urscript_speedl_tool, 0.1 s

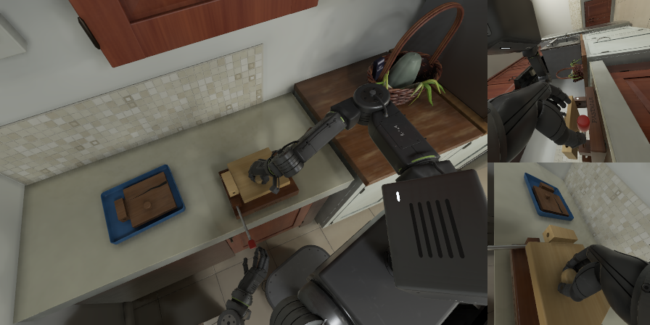R 5 775 364, 5 100 -3, -88 6 48, 18, tips 13 25 104, 18 56 105, 4 56 106, -10 50 103, -23 51 92. L -20 841 115, -12 43 89, -85 43 -32, 57, tips 13 -5 104, 17 -74 105, 3 -74 105, -11 -74 103, -22 -73 92. Base. Camera 862, -6 87 49, 100 7 0

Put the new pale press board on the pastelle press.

speedl(in_tool([-0.001, 0.004, 0.051, 0.00, 0.00, 0.00]), a=5) # right
rq_move(244) # right
set_thumb([0.000, 0.000, 0.000]) # right
set_index([0.000, 0.000, 0.000]) # right
set_middle([0.000, 0.000, 0.000]) # right
set_ring([0.000, 0.000, 0.000]) # right
set_little([0.000, 0.000, 0.000]) # right
speedl(in_tool([0.000, 0.000, 0.000, 0.00, 0.00, 0.00]), a=5) # left
rq_move(75) # left
set_thumb([0.000, 0.000, 0.000]) # left
set_index([0.000, 0.000, 0.000]) # left
set_middle([0.000, 0.000, 0.000]) # left
set_ring([0.000, 0.000, 0.000]) # left
set_little([0.000, 0.000, 0.000]) # left
set_base([0.000, 0.000, 0.00])
